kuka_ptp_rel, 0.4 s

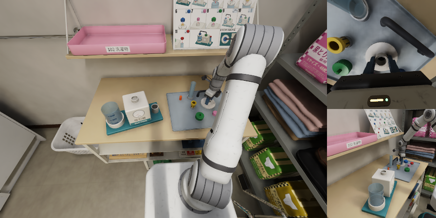R joints 21 36 104 0 39 -62, 559 -189 806, 1 0 -100, 66 -75 0, 37. Torso joints 418. Camera -1 146 1443, 62 -3 -78, -5 -100 0

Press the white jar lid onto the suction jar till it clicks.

PTP_REL {A1 -0.11, A2 -3.12, A3 -0.62, A4 0.00, A5 3.76, A6 2.62}
GRIP(0.0)
